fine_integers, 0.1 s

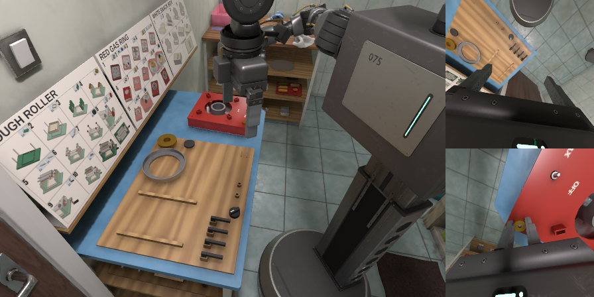R 110 -666 78, 0 0 -100, 100 10 0, 23. L 455 -48 487, 0 0 -100, 0 100 0, 110. Base. Camera 621 331 779, -24 -69 -69, -94 33 0
10982,-66561,7800,-21090,-23248,-50,2314,45516,-4774,48656,7,-31407,-19,11000,0,0,0

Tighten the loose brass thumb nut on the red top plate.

10991,-66590,7870,-21064,-23262,-42,3814,45461,-4753,48678,6,-31410,-11,11000,-5,-8,3
